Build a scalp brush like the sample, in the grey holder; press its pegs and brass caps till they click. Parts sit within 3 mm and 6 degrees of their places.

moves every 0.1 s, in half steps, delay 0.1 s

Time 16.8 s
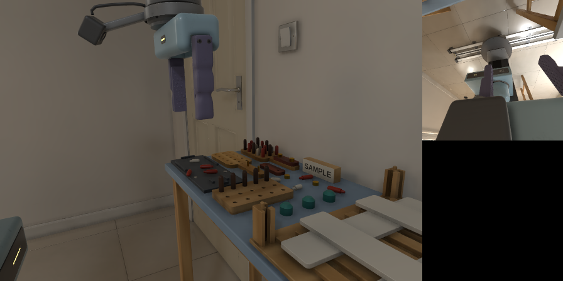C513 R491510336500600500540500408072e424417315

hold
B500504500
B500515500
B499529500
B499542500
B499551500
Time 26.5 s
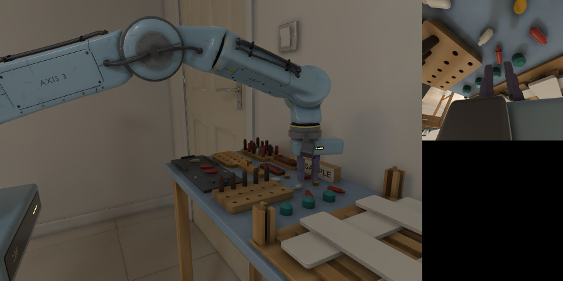C513 R549555397500600496600500499019e475483373

R457444531483468500500
R453468534484466498500
R456490533484466496500
R457496531484466496500
R456498533482466496500
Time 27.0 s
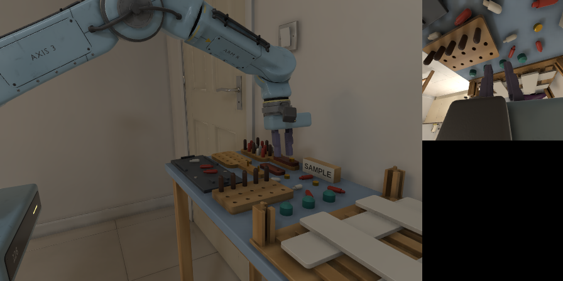C513 R536547407507598481594500534019e466468380

R458500533483466494500
R458500533486466493500
R456498533486466493500
R458498533486466491500
R456500537486466491500
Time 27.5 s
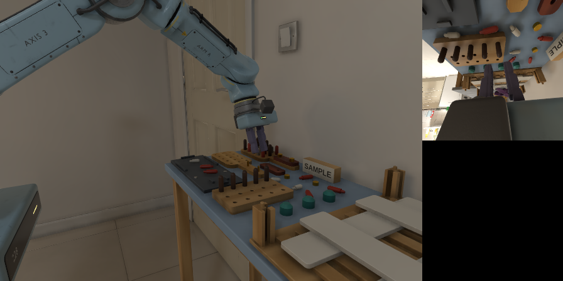C513 R525547415521594473580500560019e456458388

R457500535487466489500
R459498536488466487500
R459496536490466488500
R458498538490466488500
R459500536490466486500
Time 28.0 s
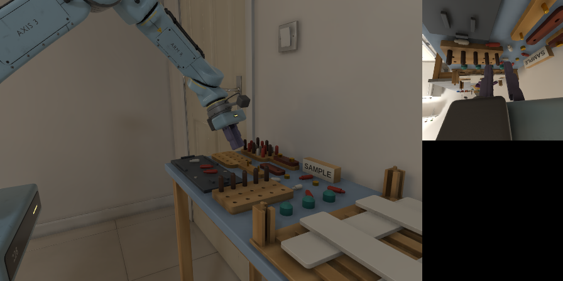C513 R512546426543586473553500585019e445451396

R458500538490466486500
R456498537492466486500
R458498538495466485500
R458504538496466483500
R457518540496466483500e459498536
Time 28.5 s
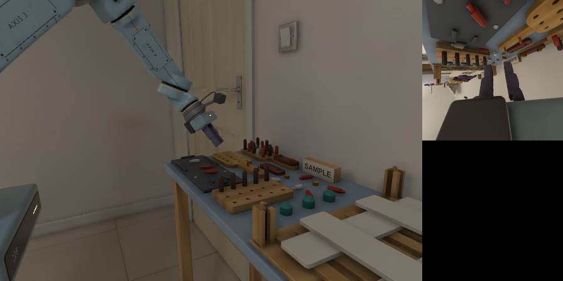C513 R502547435560578484526500596019e432446405

R460536538496468483500e467512543
R464556534497472486500
R473562526499478491500
R487546512500488496500
R497524503
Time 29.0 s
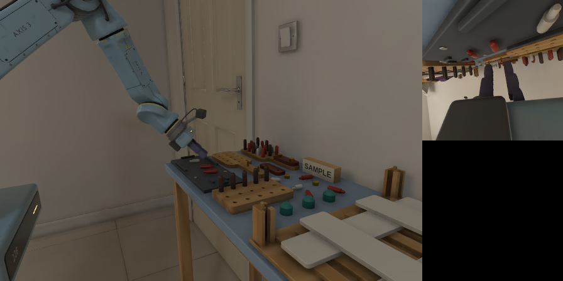C513 R493560442570571497504501600019e427453416

R499510502501500498500
R500502500
hold
hold
hold
R503506499
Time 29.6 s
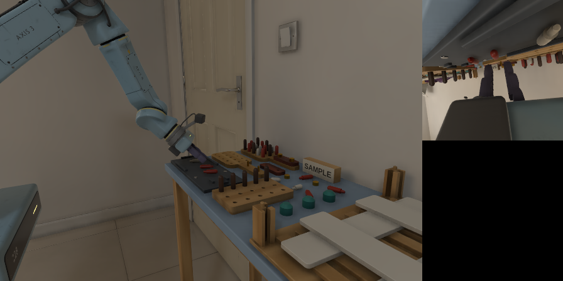C513 R493561442571571497504500600019e427454416

R503514499
R501518498500502500500
R500518500
R499514502
R500510504
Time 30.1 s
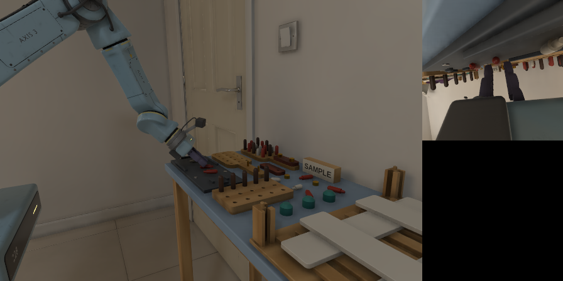C513 R494564442571571496505500600019e428457418

hold
hold
hold
hold
hold
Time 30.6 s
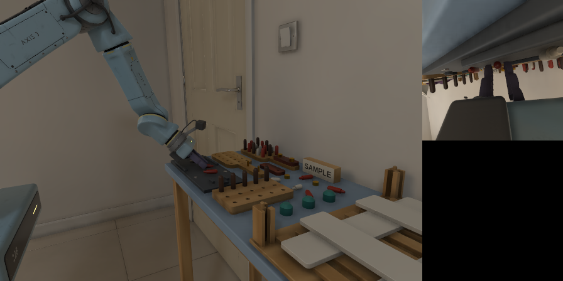C513 R494565443571571496505500600019e429457419

R500500500500500500482
hold
hold
hold
R500498500
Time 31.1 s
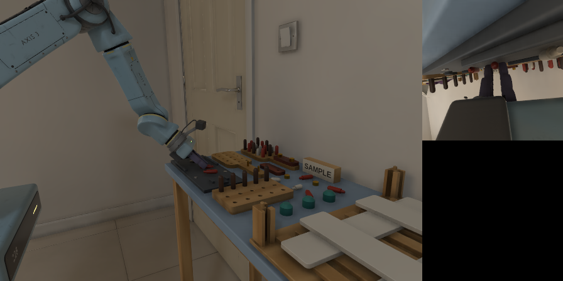C513 R494565443571571497505500600011e428457419

R501486498
R501470496501500503500
R504446489500504511500
R510428478500510517500
R516428470504514525500e524446417
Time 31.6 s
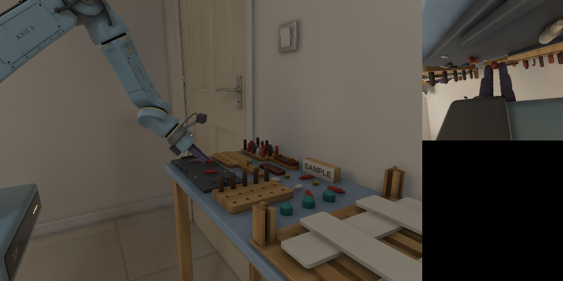C513 R494556441567574495507500600010e427449411

R520440465503516531500e544458405
R519466460505518534500
R517486461506518534500
R519500460508518535500
R521504461508518535500
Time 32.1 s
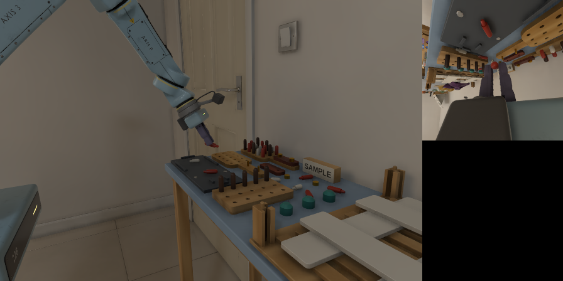C513 R500545430539592491524500597010e440443390

R518504462509518533500
R518502462511518534500
R518502462513518533500
R520502463514518531500
R520502465514518531500
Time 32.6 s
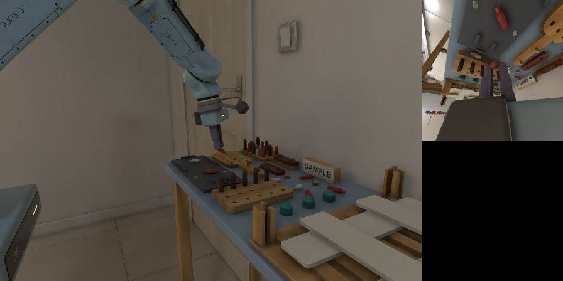C513 R505546420507600497541499591010e454449374

R520502465514518531500
R520502465516518532500
R520500465519518530500
R520500465519518529500e538538439
R520498465519518529500e538542439
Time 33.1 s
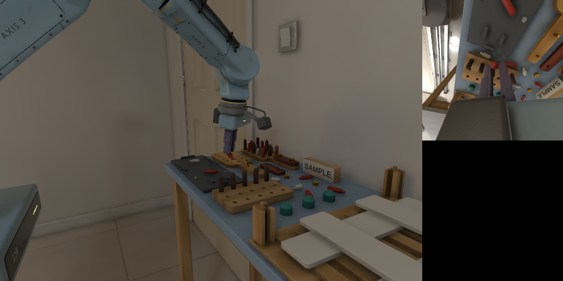C513 R510546411482598512554500584010e464458359

R521498465519518529500
R523498468522518527500
R521498467523518525500
R521498465523518525500
R523504468523518525500
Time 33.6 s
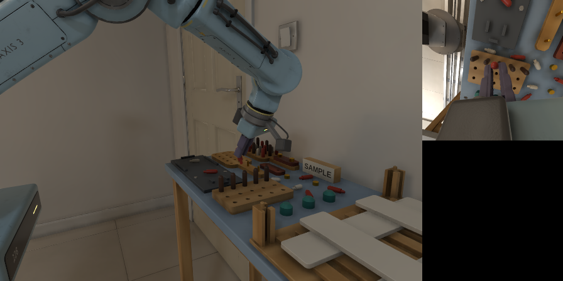C513 R517545401461584538569500572010e472469345

R522510470523516524500
R518530475519514518500
R513552483513510511500
R505552493507504505500
R501538498
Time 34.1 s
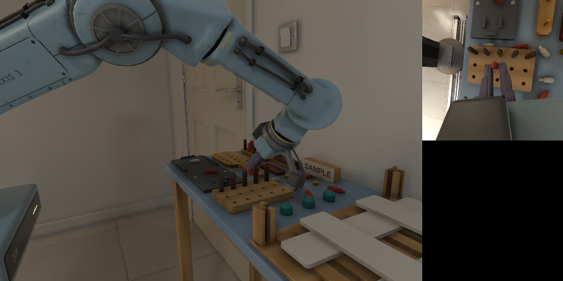C513 R521553395454571554577500564010e477484337

R500518500
R500508500500500500500
hold
hold
hold
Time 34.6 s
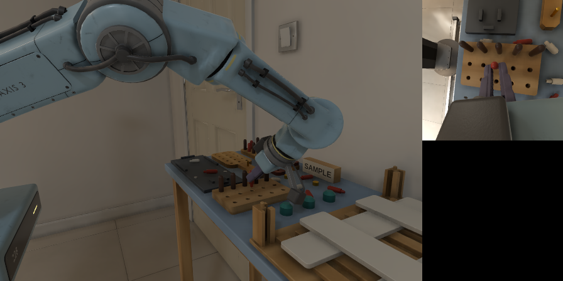C513 R521557395455571554577500564010e477485337

R501506503
R501514503
R501516503
R500514500
R500512500
R500512500
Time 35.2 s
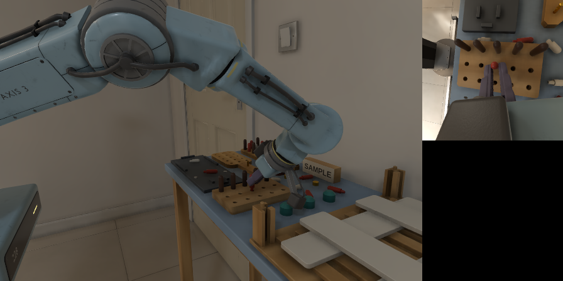C513 R521560396455571554577500564010e478487337

R500508500
R500506500
hold
hold
R500500500
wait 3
R500500500500500500510
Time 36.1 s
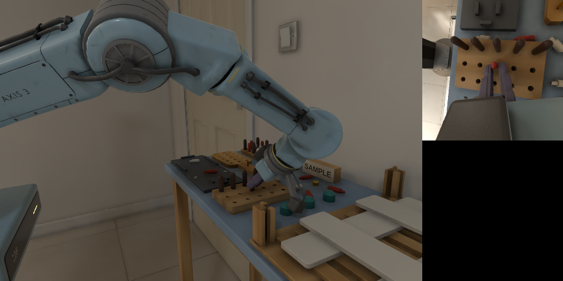C513 R521561396455571554577500564010e478488337

R500500500500500500508
hold
hold
R500496500
R498482499
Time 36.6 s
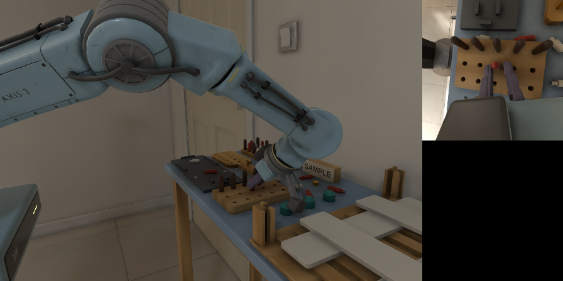C513 R521561396455571554577500564019e478488337

R494464504500498500500
R488444515498490499500
R481440529498480499500
R473458543498470499500
R468482552497466497500
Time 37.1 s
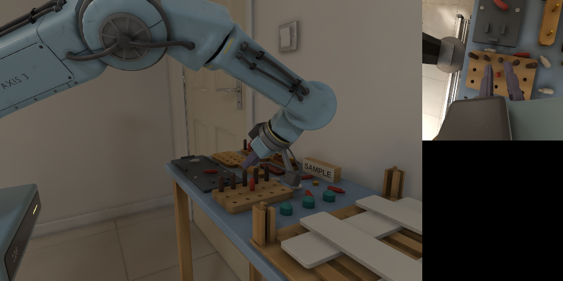C513 R517548401448572547567500574019e477481343

R464494557497464497500
R463498554497462497500
R465502555499462497500
R464502557499462497500
R465500553497462497500
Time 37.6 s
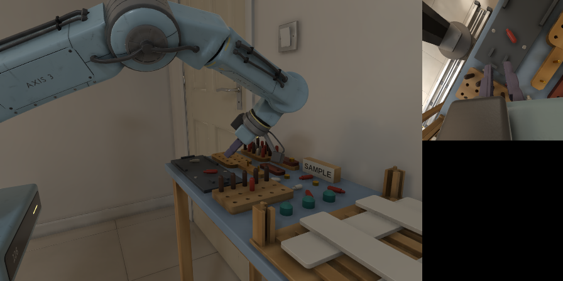C513 R506548418437575522533500594019e477482359

R465502555497462497500
R466510556500464496500
R472524547501468496500
R481544534501478498500
R488556521498486499500
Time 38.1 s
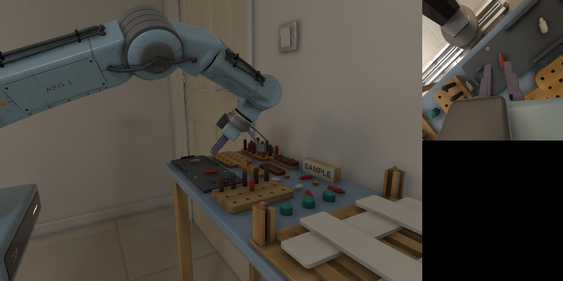C513 R498555430436576503505500600019e475487375

R495546507
R497528501
R500512500
hold
hold
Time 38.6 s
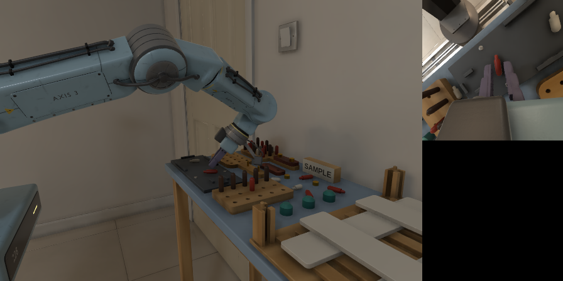C513 R498560431436577502504500600019e476491377

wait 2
R500506500
R502514501502498501500
R502518501
R500518500
R499514502
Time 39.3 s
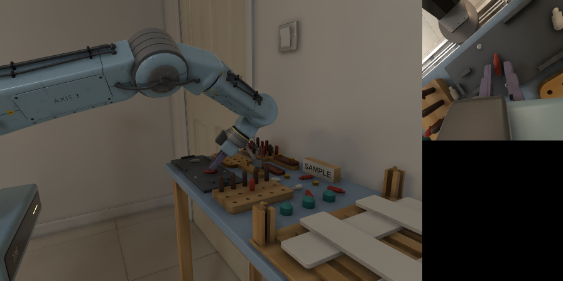C513 R498564431436576502503500600019e477493378

R501510503
R501506503
R500502500
hold
hold
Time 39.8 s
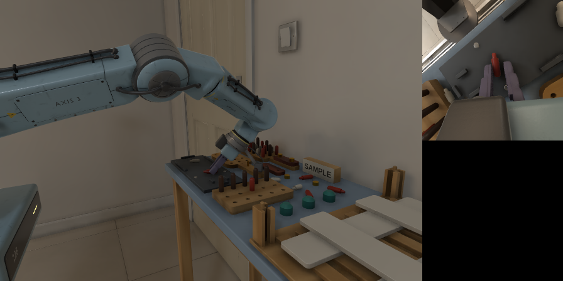C513 R498565431435576502503500600019e477495378

hold
R500500500500500500482
hold
hold
hold
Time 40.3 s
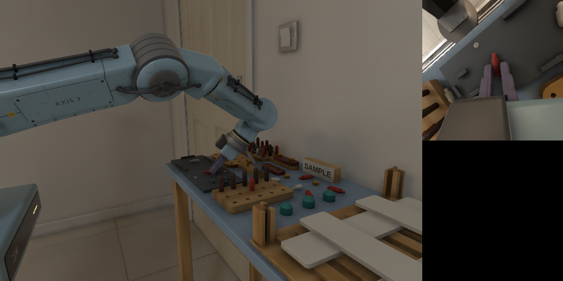C513 R498565431436576502503500600011e477495378

hold
hold
R500498500
R500484500
R501466498500500496500
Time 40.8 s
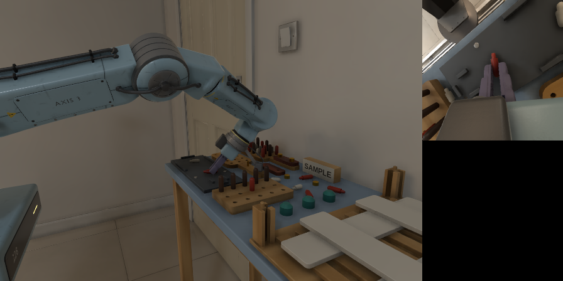C513 R498563431436577502503500600010e477494378

R502444488500504489500
R506426479499508480500
R507420470498510471500
R508428467497512467500e469402446
R510454461496514464500
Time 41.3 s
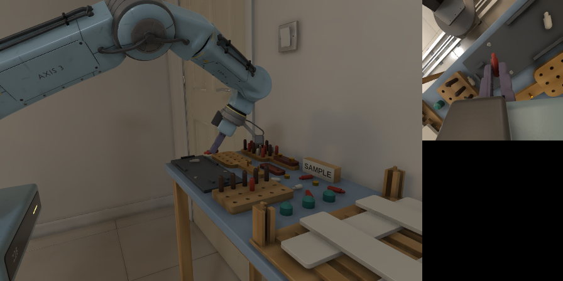C513 R500546425453588505510500599010e471471368

R510478461496514464500
R510494463494512466500
R512500462492512465500
R512502462492514465500
R510500461492514463500
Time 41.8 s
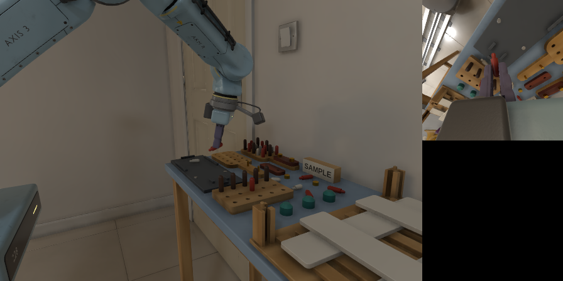C513 R503543415486599503523500597010e462454360

R511500459492512465500
R511500459490512464500
R511498459487514465500
R510496461487514465500
R511498459487512465500
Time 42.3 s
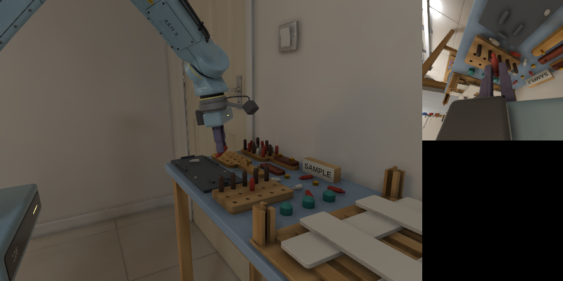C513 R506543403519598493536500593010e450442362

R508498460487512467500
R509496459485514467500
R509496459483514466500
R509496459482514468500
R509498459482514468500
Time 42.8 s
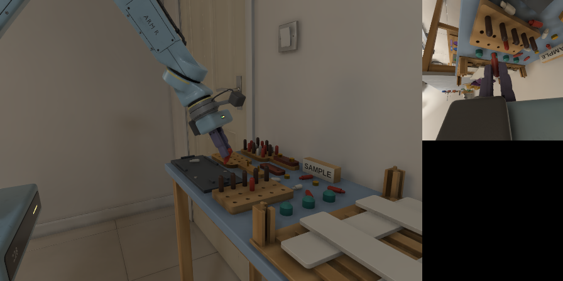C513 R508542392546586476547500588010e441437374

R507510458480514467500
R506526460480514469500
R508548467482512474500e528544551
R506562472487510478500
R503556482492506486500
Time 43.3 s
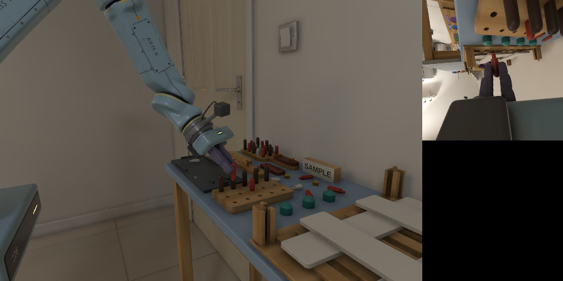C513 R510553381562565457557500582010e444445388

R500536496
R501518498498500499500
hold
hold
hold
hold
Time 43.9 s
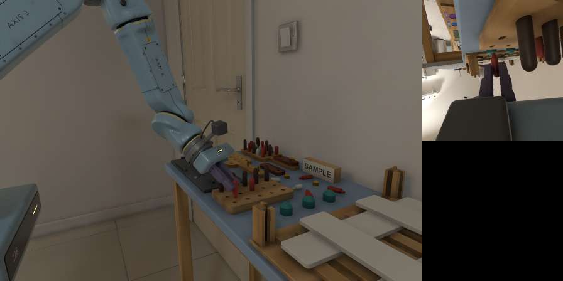C513 R510557381563564456557500582010e447449390

R497506501
R497514503
R499516504
R499514502
R500512500
R500512500
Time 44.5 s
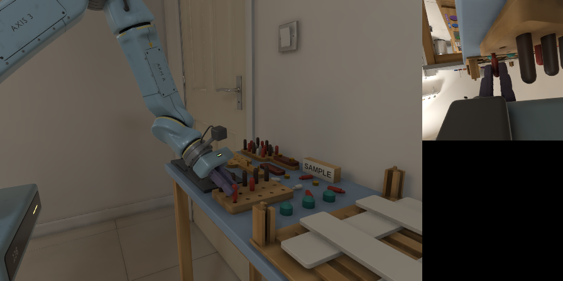C513 R510560382563564456557500582010e449452392

R500508500
R500504500
R500502500
hold
hold
R500502500500500500510
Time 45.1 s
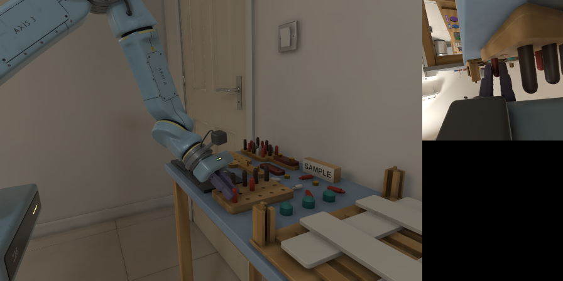C513 R510561382563564456557500582010e449453392

R500502500500500500508
R500500500
hold
R500492500
R499478497
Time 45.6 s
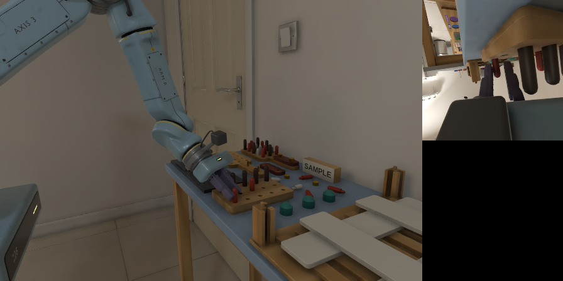C513 R510562382563564456557500582019e449453392

R496458505503498503500
R494440521505494508500
R489442541509490516500
R484462560515486523500
R482484570516482527500
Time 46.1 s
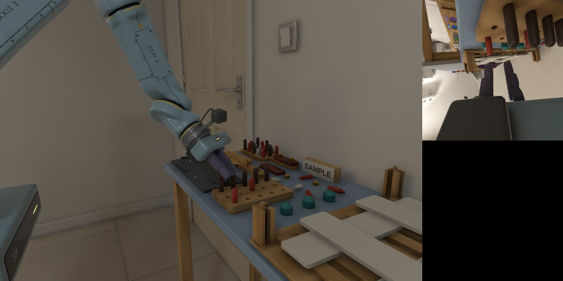C513 R508549388559572463552500585019e441441386

R480498571515482529500
R479504573515482529500
R480504571515482529500
R478504571514482531500
R478504571512482532500
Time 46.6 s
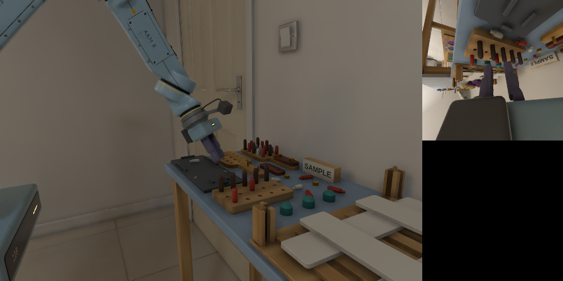C513 R502548408542589484537500593019e443441379

R479504569510482531500
R478504571509480533500
R476502570509480533500
R477502568507482533500
R476502570505482532500e544550503
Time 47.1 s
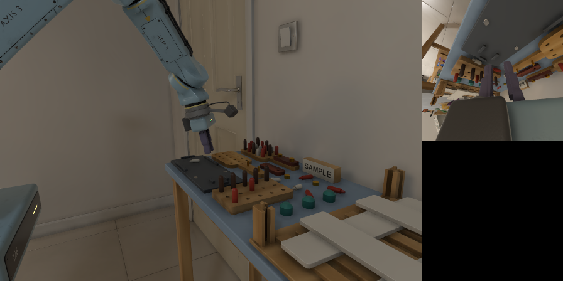C513 R495549429512599498518500598019e453449376

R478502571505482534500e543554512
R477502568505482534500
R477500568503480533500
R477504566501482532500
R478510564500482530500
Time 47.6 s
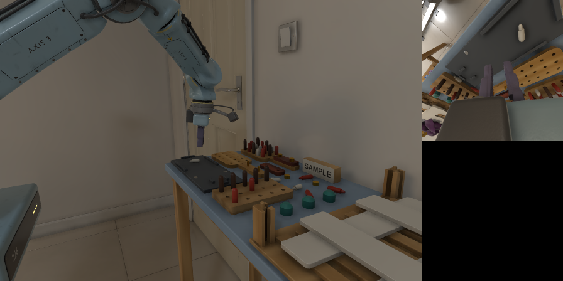C513 R489549447483599500501500600019e462465384

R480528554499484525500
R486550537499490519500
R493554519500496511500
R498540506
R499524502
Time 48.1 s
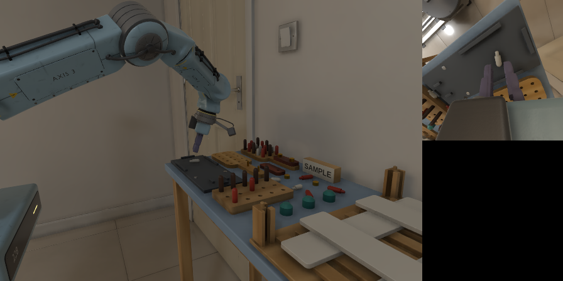C513 R485559457466594497492500600019e466479393

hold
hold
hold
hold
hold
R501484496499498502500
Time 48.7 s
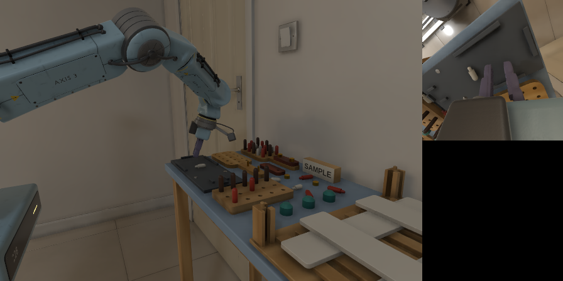C513 R485561458466594497492500600019e466480393

R503470491499496504500
R510470474498488510500
R517478459498480516500
R517492461497482514500
R512504473497486509500
